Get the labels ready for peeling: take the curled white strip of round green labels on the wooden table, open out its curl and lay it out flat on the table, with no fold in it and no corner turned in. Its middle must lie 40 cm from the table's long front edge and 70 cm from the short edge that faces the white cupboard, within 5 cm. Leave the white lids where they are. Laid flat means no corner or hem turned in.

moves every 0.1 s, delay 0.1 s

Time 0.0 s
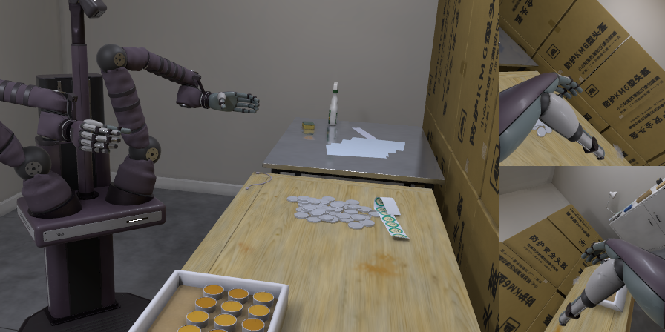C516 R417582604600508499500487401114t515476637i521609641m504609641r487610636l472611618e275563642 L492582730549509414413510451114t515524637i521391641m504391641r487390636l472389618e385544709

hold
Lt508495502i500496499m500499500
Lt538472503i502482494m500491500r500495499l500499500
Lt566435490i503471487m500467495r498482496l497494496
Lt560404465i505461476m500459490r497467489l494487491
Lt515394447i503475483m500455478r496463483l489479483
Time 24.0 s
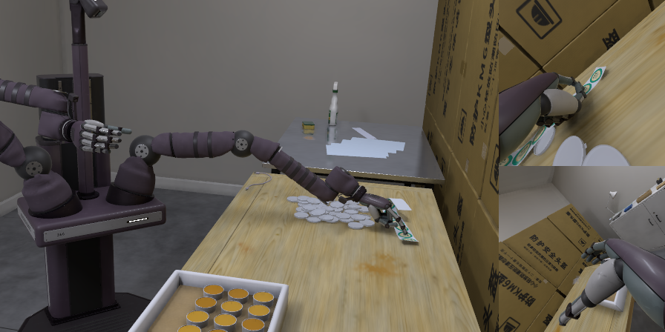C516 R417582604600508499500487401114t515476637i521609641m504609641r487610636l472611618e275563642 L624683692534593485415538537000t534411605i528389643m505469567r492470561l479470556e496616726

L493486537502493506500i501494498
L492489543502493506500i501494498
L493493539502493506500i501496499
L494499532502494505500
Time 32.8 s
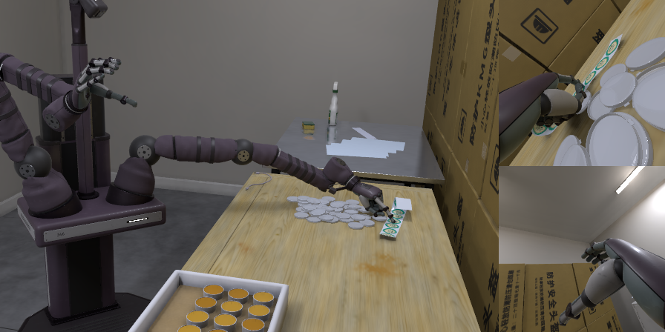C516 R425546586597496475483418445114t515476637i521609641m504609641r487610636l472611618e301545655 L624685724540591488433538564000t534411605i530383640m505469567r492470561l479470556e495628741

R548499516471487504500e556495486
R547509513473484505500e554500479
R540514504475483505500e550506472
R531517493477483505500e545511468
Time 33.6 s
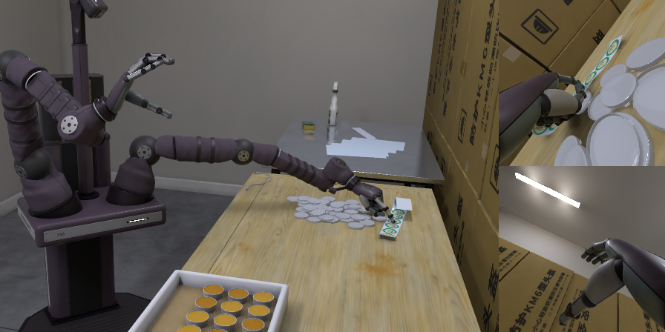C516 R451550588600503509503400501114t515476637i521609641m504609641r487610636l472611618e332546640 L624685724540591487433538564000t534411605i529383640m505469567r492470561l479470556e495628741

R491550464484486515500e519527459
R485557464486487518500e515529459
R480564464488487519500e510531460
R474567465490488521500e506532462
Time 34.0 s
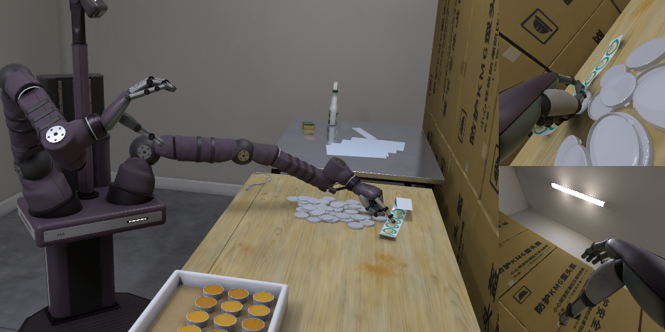C516 R448569575594526523521405525114t515476637i521609641m504609641r487610636l472611618e339557623 L624685724540591487433538564000t534411605i530383640m505469567r492470561l479470556e495628741

R469570466492489521500e503533463 Li500504501
R465569468493490522500e500532466
R462568470495492521500e497531469
R460564472496493521500e496530472
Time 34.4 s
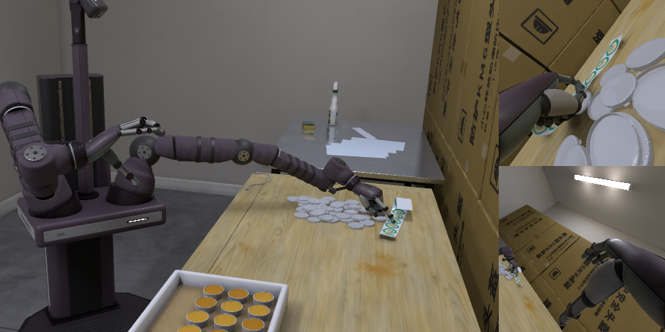C516 R437594564580551531539416537114t515476637i521609641m504609641r487610636l472611618e339568611 L624685724540591487433538564000t534411605i529383640m505469567r492470561l479470556e495628741

R460560475498494520500e495529475
R462554479499494518500e494527479
R464547482499495516500e494524481
R468540486499496514500e494520485
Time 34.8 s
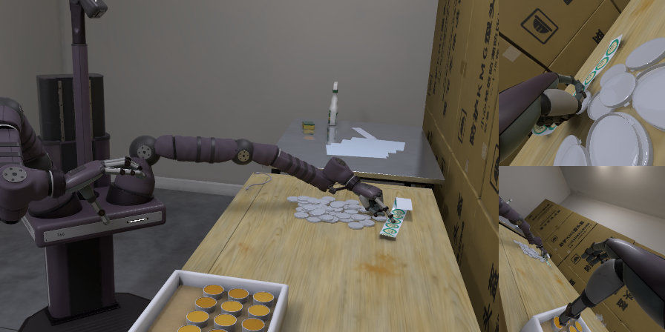C516 R424615557565568535554427542114t515476637i521609641m504609641r487610636l472611618e337576604 L624685724540591487433538564000t534411605i529382640m505469567r492470561l479470556e495628741

R472532489500498512500e495516488
R478524492500498509500e496513491
R485516494500499506500
R491508497
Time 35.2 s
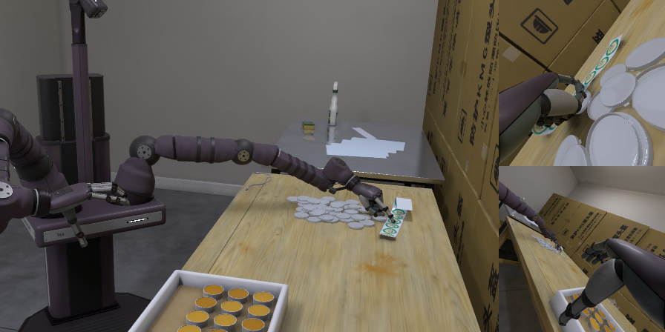C516 R414626553554576537562435544114t515476637i521609641m504609641r487610636l472611618e335581601 L624685724540591487433538564000t534411605i529382640m505469567r492470561l479470556e495628741

hold
hold
hold
hold
hold
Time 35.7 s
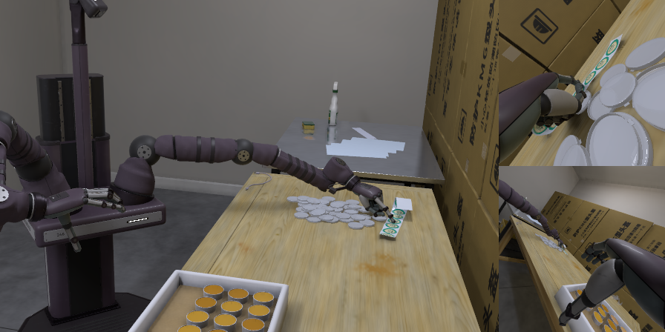C516 R413628553553577537563436544114t515476637i521609641m504609641r487610636l472611618e335581600 L624685724540591487433538564000t534411605i529382640m505469567r492470561l479470556e495628741

hold
R498499501
hold
Li501505502
hold
R499499500
Li500505502
Rt500501500i500499500m500499500r500499500l500499500
R499503500t500504501i500498500r500497500l500498501 L499502494501499501500
R500510500t500515505i500490501m500493500r500494500l500496502 L500502486500498502500
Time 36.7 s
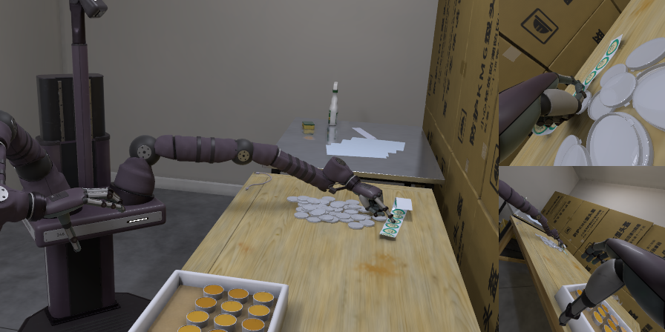C516 R413628553553577537563436544114t515476638i521609641m504609640r487610636l472610619e335581600 L624685724540591487433538564000t534411605i530383640m505469567r492470561l479470556e495628741

R500517500t500503501i500495500m500495500 L502503474500497502500
R501520500t500500501i500500499m500499500r500499500 L503503464500495503500
R501520500t500498499i500502499m500501500r500497500l500497501 L502503454499495503500
R501520500t500507502i500497501m500498500r500495500l500496500 L499503446498495504500
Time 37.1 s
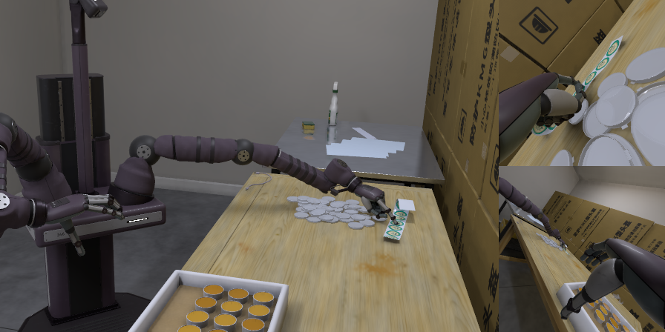C516 R413633553553577537563436544107t515482640i521604640m504605641r488605636l472607620e335583599 L625685716539591488430538560000t534411605i529383641m505469567r492470561l479470556e496626735

R501521500t500503500i500494500m500495500l500495500 L495503440497495505500
R501521500t500503499i500495500m500495500r500496500l500496500 L491503437497495505500i502504501
R501520500i500496500m500495500r500496500l500496500 L488503436497496505500i502504501
R501520501t500503499i500495500m500495500r500495500l500497500 L485503437497496504500
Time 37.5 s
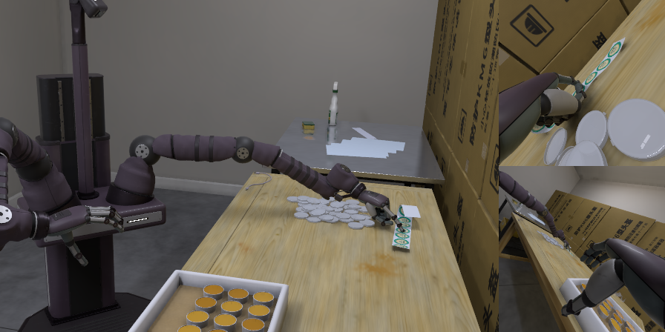C516 R414640552553577537563436544097t515487640i521598641m504600640r488599636l472600621e336586598 L624685696536592486425538554000t534411605i529383640m505469567r492470561l479470556e496620726

R501520501t500504500i500495500m500495500r500495500l500496500 L483502437498496503500
R501520500i500496500m500495500 L481502438498495502500i501504501
R501519500t500505500i500495500m500495500r500496500l500496500 L480502441499495502500
R500517500m500495500 L479503446499496503500
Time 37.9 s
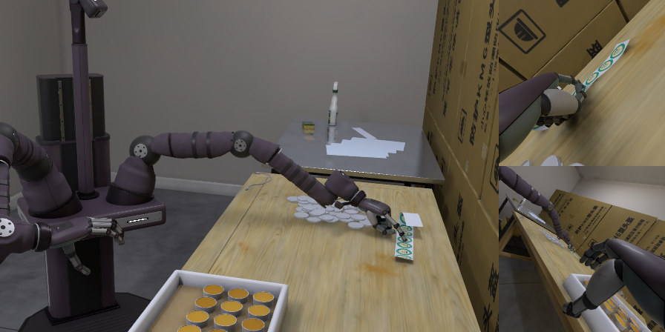C516 R415647552553577537563436544086t515491640i521593641m504594640r488593636l472595621e337589596 L619685676535592483421539548000t534411605i530384640m505469567r492470561l479470556e494613717

R500515500t500509501i500496500m500498500 L479504450500496503500
R500511500t499500500i500499500m500498500r500499500 L478504449500495502500i500502501
Rm500499500 L475504444500493501500
Ri500501500 L470505441500491500500
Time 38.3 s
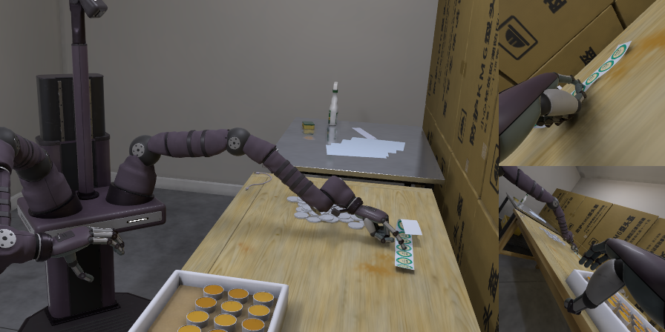C516 R415652552553577537563436544077t515497640i521588641m504590641r488591636l472593621e338592595 L613686659534592483418538543000t534411605i530381639m505469567r492470561l479470556e489609699

Rt500499500 L466504442500489500500i500506502
L461504443500487499500i500507503
R499499501 L457503445501484499500i500509504
L453503445501482498500i501510504
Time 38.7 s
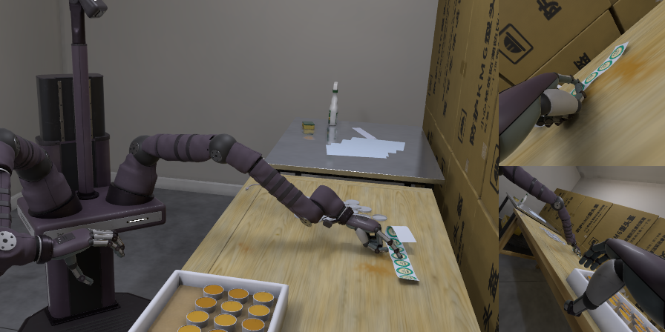C516 R415653552553577537563436544080t515495640i521589641m504590641r488590636l472593621e338592595 L602687641537592486414540530000t534411605i529377638m505469567r492470561l479470556e473613671

L449502445501481498500
L445502447501481498500i501511504
L442502452501480498500i501512504
L440502460501480499500i500512504
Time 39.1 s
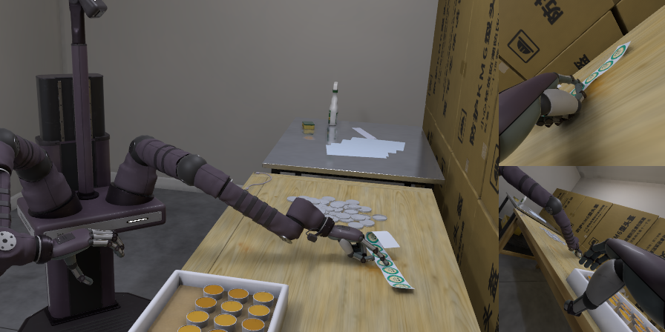C516 R415653552553577537563436544080t515495640i521589641m504590641r488590636l472593621e338591595 L586687625542590494410543511000t534411605i530379639m505469567r492470561l479470556e450627651

L438502469501480499500i499512504
L437502475501480500500i499512504
L437502480501480501500
L438502482501480502500i499511503
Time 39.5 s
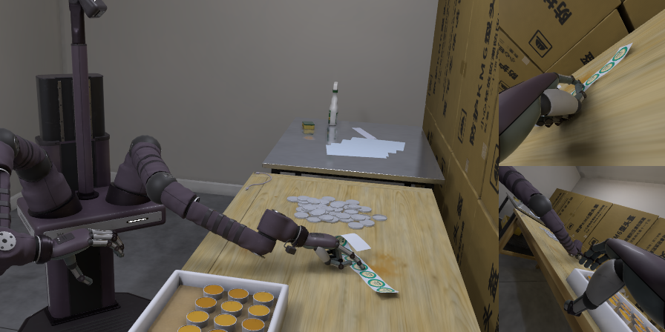C516 R415653552553577537563436544080t515495640i521589641m504590641r488590636l472593621e338591595 L565687615545589504411545490000t534411605i531383640m505469567r492470561l479470556e430635644

L439502484500480503500
L439502487499480503500i498509503
L440501489498480504500
L441500492497479506500i498507502
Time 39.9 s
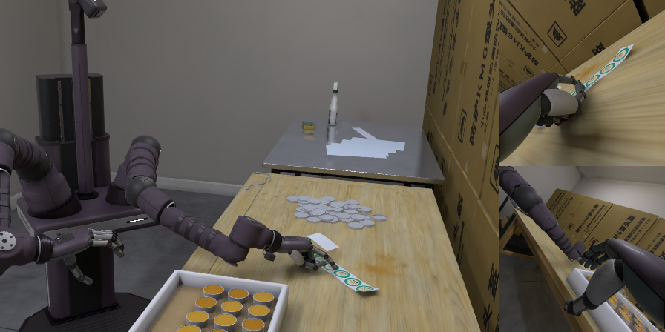C516 R415653552553577537563436544080t515495640i521589641m504590641r488590636l472593621e338591595 L545686611542590512415544470000t534411605i530384641m505469567r492470561l479470556e417636641

L443499494495479507500
L444498496494479508500
L444497498492479508500i498507502
L445497499491479507500i498506502
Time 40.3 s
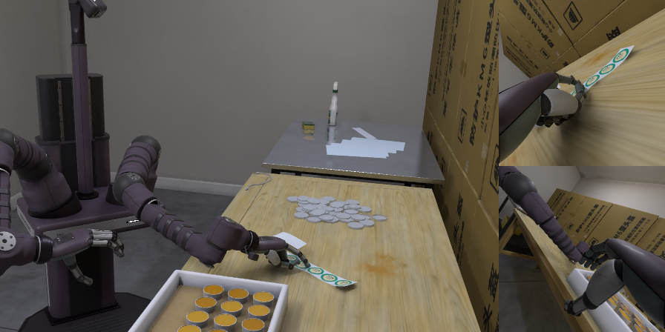C516 R415653552553576537563436544080t515495640i521589641m504590641r488590636l472593621e338591595 L526685609534593516423537448000t534411605i530384641m505469567r492470561l479470556e410631640

L446497501489479506500
L446496502487480505500
L446496503485482503500i498505502
L446496504484483501500
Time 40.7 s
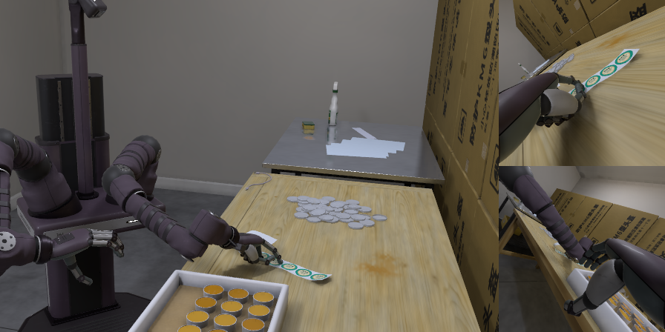C516 R415653552553576537563436544080t515495640i521589641m504590641r488590636l472593621e338591595 L508683609527596510436526428000t534411605i530384641m505469567r492470561l479470556e400625641

L446497506486484500500
L448498506488485500500i498505502
L453500506492488501500i498504501
L460501506495490501500
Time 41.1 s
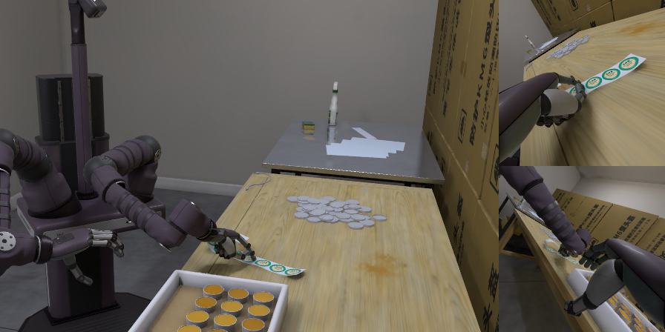C516 R415653552553576537563436544080t515495640i521589641m504590641r488590636l472593621e338592595 L491681610528596500449514415000t534411605i530384641m505469567r492470561l479470556e386620643

L467502505497492502500
L475502504498494502500
L485502503i498503501
hold
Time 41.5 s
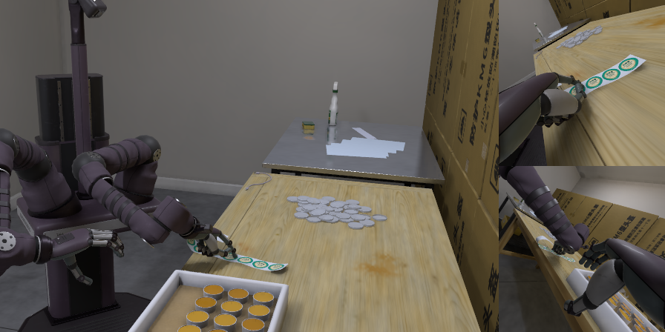C516 R415653552553576537563436544080t515495640i521589641m504590641r488590636l472593621e338592595 L481681612528596499456512411000t534411605i530384640m505469567r492470561l479470556e381619645

Li497503501
hold
Li497503501
Li498502502
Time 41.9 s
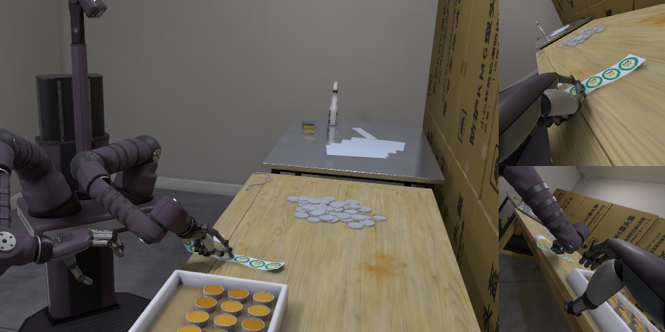C516 R415653552553576537563436544080t515495640i521589641m504590641r488590636l472593621e338591595 L480681612527596500457512410000t534411605i529383640m505469567r492470561l479470556e380619645

hold
hold
R501499502 Li498503501
Li498504501
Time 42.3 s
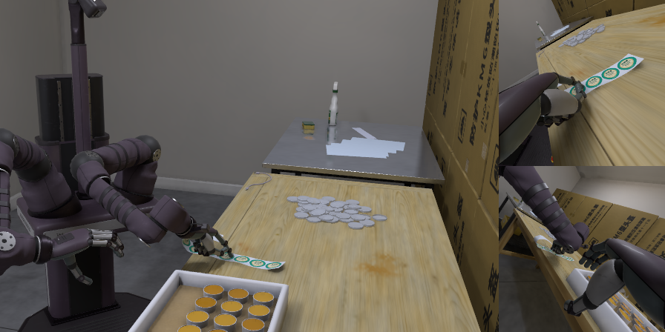C516 R415653552553576537563436544080t515495640i521589641m504590641r488590636l472593621e338591595 L480681612527596500457512410000t534411605i529383641m505469567r492470561l479470556e380619645

hold
L499503501i498501500
L499503501i498501500
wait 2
L502502500498496501500
L504502497498491501500
L507502496499488501500
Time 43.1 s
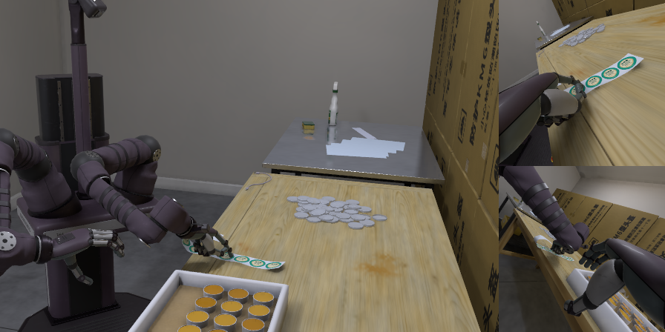C516 R415653552553576537563436544080t515495640i521589641m504590641r488590636l472593621e338591595 L480681612527596500459511410000t534411605i530382640m505469567r492470561l479470556e382619644

L508502495499486501500
L509502495499486501500i498503501
L508502496499486501500
L506502497499490501500i498504501
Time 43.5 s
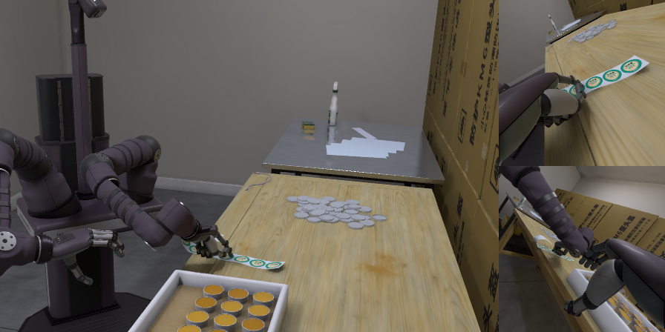C516 R415653552553577537563436544080t515495640i521589641m504590641r488590636l472593621e338591596 L483681610527596504474512404000t534411605i529381640m505469567r492470561l479470556e392620642

hold
L501501500498498501500i499504502
Li499505502
hold
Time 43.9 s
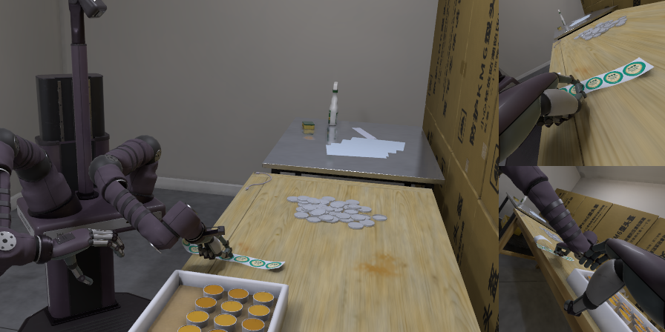C516 R415653552553576537563436544080t515495640i521589641m504590641r488590636l472593621e338591595 L484681609527596506480512403000t534411605i529381640m505469567r492470561l479470556e395620642

R501499502
Li499505502
L499500501
L499495501
L499491501499502501500e496498501
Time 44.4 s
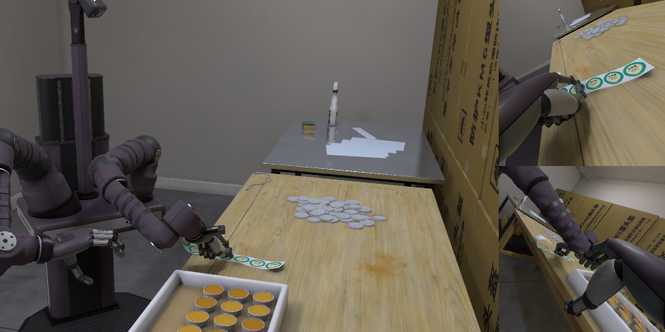C516 R415653552553576537563436544080t515495640i521589641m504590641r488590636l472593621e338591596 L484681609527596506480511403000t534411605i529383641m505469567r492470561l479470556e395620642

L500488502500509502500i500504501
L500488503501517502500i501499500
L501489504501522502500i501496499
L501490505501524502500
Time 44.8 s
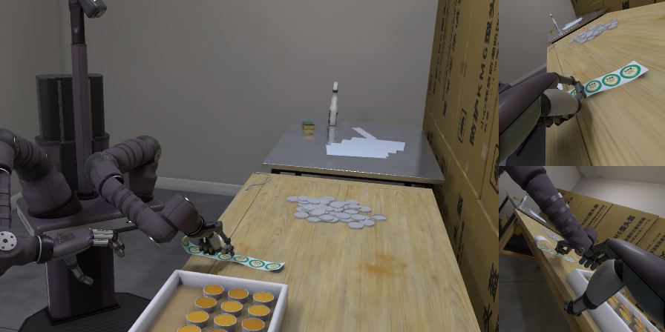C516 R415653552553576537563436544080t515495640i521589641m504590641r488590636l472593621e338591596 L484677609525597502465511407000t534411605i529384641m505469567r492470561l479470556e389618643

R500499501 L502490506501525501500
L503490507502525501500
L503491508502525501500
L503493509502524501500
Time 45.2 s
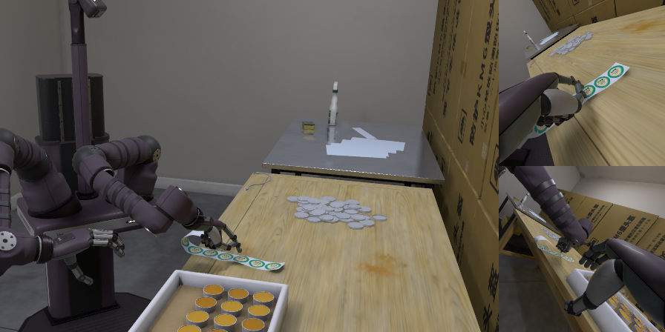C516 R415653552553576537563436544080t515495640i521589641m504590641r488590636l472593621e338591595 L484674611523597497440512421000t534411605i529383641m505469567r492470561l479470556e380613646

L503495510502524501500
L503497510502524500500e480492509
L504498511502524500500e482490509
L504498512502524500500e485487509
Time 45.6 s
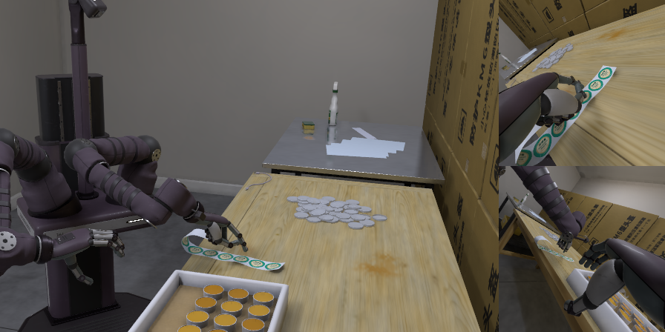C516 R415653552553576537563436544080t515495640i521589641m504590641r488590636l472593621e338591595 L485673614520598493420512442000t534411605i529383641m505469567r492470561l479470556e373610649

L506497512502525500500
L507498513502525500500
L507498513502524500500
L507499514502524500500
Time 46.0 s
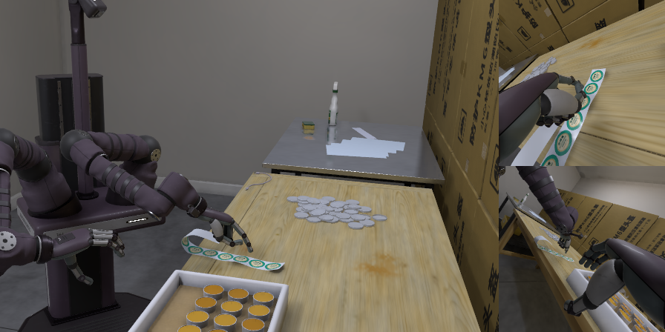C516 R415653552553576537563436544080t515495640i521589641m504590641r488590636l472593621e338591595 L487673617517598490406513467000t534411605i529383641m505469567r492470561l479470556e371602652

L506499515502524499500
L504501516502524499500
L503502517502524498500
L503502518502525498500
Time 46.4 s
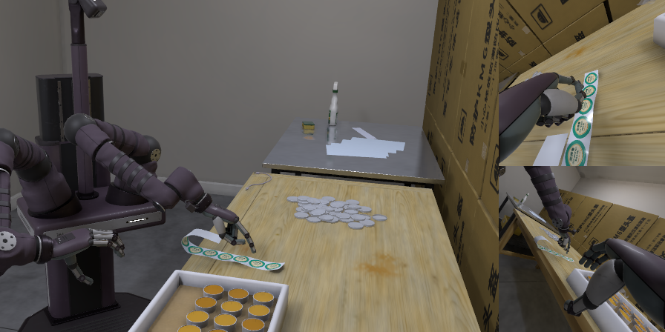C516 R415653552553576537563436544080t515495640i521589641m504590641r488590636l472593621e338591595 L489673622515598489401515495000t534411605i529383641m505469567r492470561l479470556e375589656

L504502518502525498500
R503500506500499500500 L506502518502524499500
R511506522500496500500 L507502517502524499500
R520511537500493500500 L508502516501524499500
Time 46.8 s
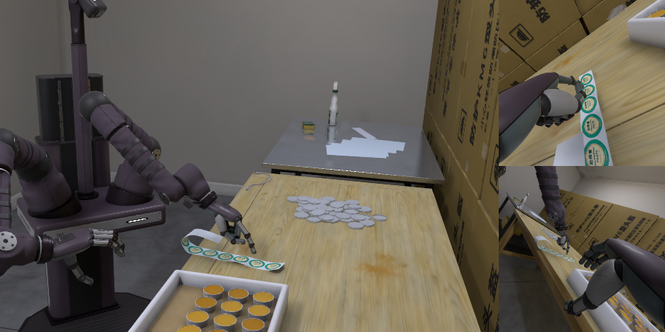C516 R416654554552576538562435545080t515495640i521589641m504590641r488590636l472593621e338591596 L491674627513598488404516524000t534411605i529383641m505469567r492470561l479470556e388571663

R526515548500492500500 L509502515501525499500
R528516552500491500500 L509501515501525499500
R528516553500491500500 L510501514501524499500
R528516553500491500500e514496506 L511501513501524499500
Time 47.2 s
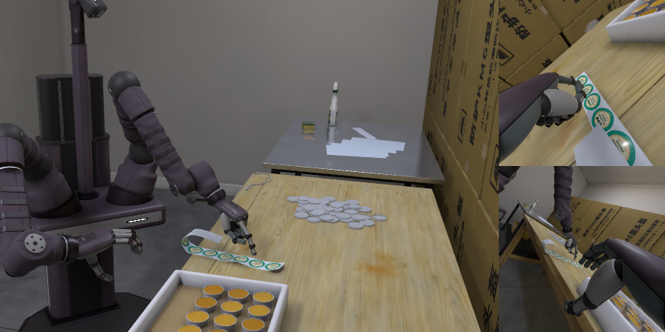C516 R425659570548576543557435550080t515495640i521589641m504590641r488590636l472593621e343588598 L494675632511598486415516551000t534411605i529383641m505469567r492470561l479470556e409558674

R528516553499491500500 L512501512501524499500
R528516552500491500500 L513501512501525499500
R528516553500491500500 L514503511501525498500
R527517552500491500500 L515506510501525498500
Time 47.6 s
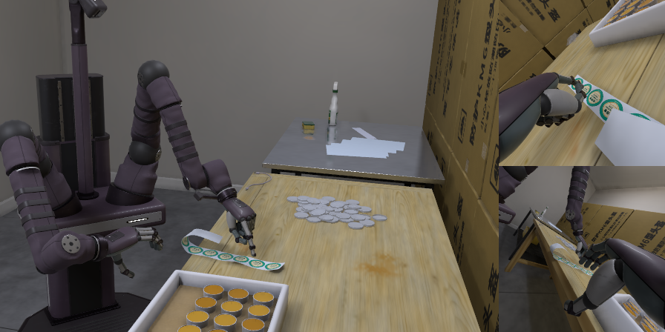C516 R435665588544576547552436556080t515495640i521589641m504590641r488590636l472593621e349587600 L498676635509599486434516573000t534411605i529383641m505469567r492470561l479470556e429552686

R527517552500491500500 L515510508501524498500e550504529
R527516551500491500500 L515513507500523498500e546509522
R527516551500491500500 L514514506500522499500e540512516
R527515548500492500500 L511512506500518499500e532512511
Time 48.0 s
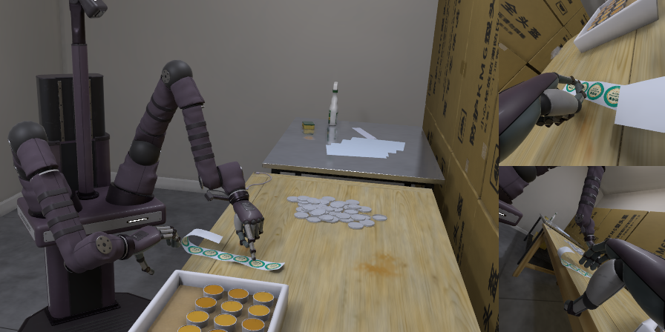C516 R445671605538577552546436561080t515495640i521589641m504590641r488590636l472593621e357588602 L503680637507599485457517589000t534411605i529383641m505469567r492470561l479470556e445554695

R528513541500493500500 L506508506500510500500e519508506
R527510532500495500500 L501504508500501500500e507503501
R526507521 L498503510500494500500i500501500e497500497
R523504513500498499500 L497503513501490500500e492498494
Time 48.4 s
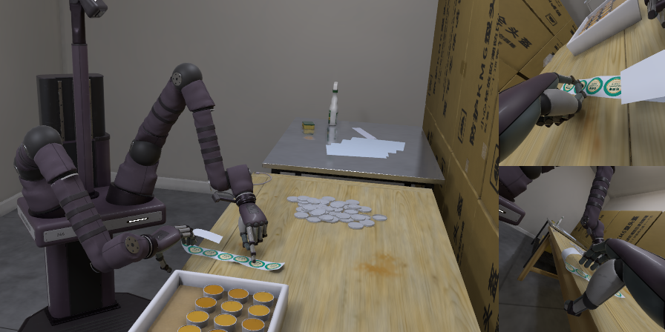C516 R454675617534577554542436564080t515495640i521589641m504590641r488590636l472593621e365592604 L505682639507598483463518591000t534411605i530380639m505469567r492470561l479470556e449555696

R519502507 L496502516501488501500i499504501e489498493
R516500503 L496501516501488501500
R513500502 L496501516501488500500i499505502
R510500501 L497501513501490500500i499505502
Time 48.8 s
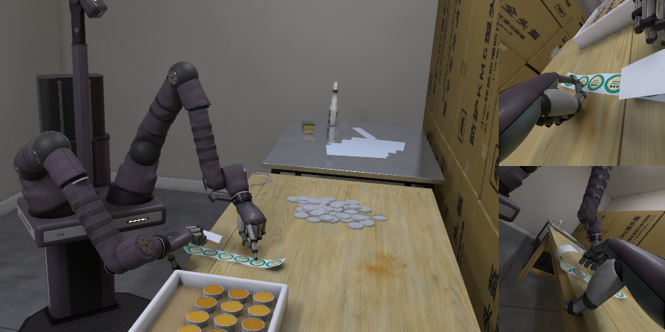C516 R460676618534576555540436565080t515494640i521589641m504590641r488590636l472593621e369595605 L504682644509598484452518586000t534411605i530381639m505469567r492470561l479470556e445554695

L498501509501493500500i499505502
L499501505i499505502
Rt496501500
Rt494502500 Li499505502
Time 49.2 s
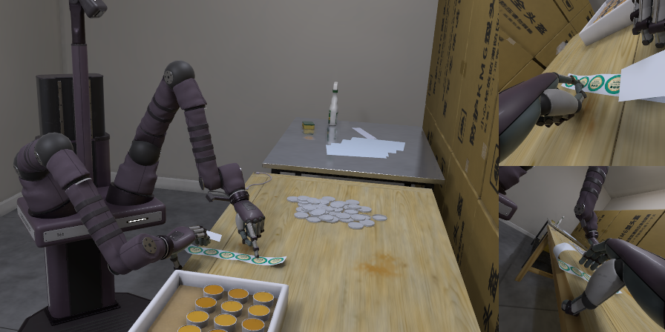C516 R462676618534577555541436565081t519493640i521589641m504590641r488590636l472593621e370596605 L504682646510598484447519583000t534411605i530382640m505469567r492470561l479470556e443554694

hold
Rt493502500
Rt492502500
R498497501t492503500 L499499501
R494494503t491503500 L498494500
R492487504501499499500 L499491498499501501500i499505501
R493480506502499498500t493503500 L501492497495504501500
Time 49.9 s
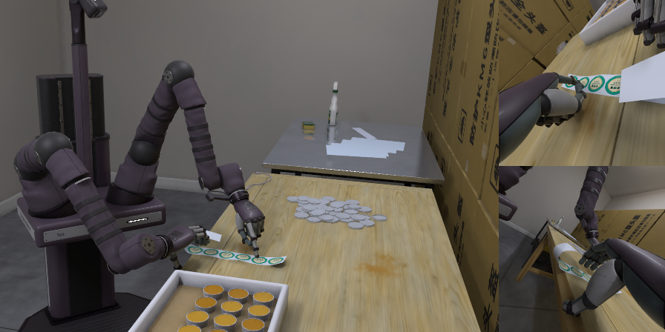C516 R461675619534577555541436565081t515494640i521589641m504590641r488590636l472593621e369594605 L503681646510598484447518583000t534411605i529385641m505469567r492470561l479470556e442553695

R498477509503499498500 L503497496491507501500i500498499
R504480514503500498500 L504504496488508501500i501496499
R508485520503500498500t499502500 L503509497488507502500i501496499
R510489523502500498500t503500500 L501512499491505502500
